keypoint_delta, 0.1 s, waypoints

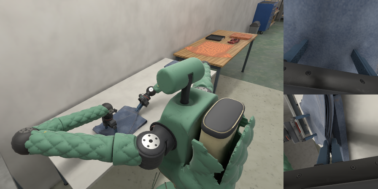R -81 899 1102, -61 50 -62, 35 87 35, 6. L -275 927 905, 0 100 0, 75 0 -67, 103. Base. Camera 955, -3 56 83, 100 5 0

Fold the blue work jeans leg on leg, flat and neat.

R512502491498504506495496503 L500502500504499497496500502 B500500500
